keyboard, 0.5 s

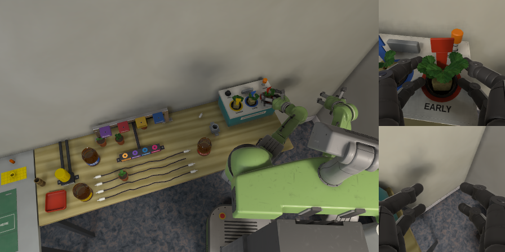R 743 1164 790, 20 64 74, 96 2 -28, 54, tips 19 -35 147, 18 35 147, -18 35 147, -18 -35 147. L 475 1283 889, -36 47 81, 91 0 40, 53, tips 18 35 147, 18 -34 146, -18 -35 146, -18 35 146. Base. Camera 1446, 2 88 47, 100 -2 0

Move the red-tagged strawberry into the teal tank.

L> d10 r42 s52
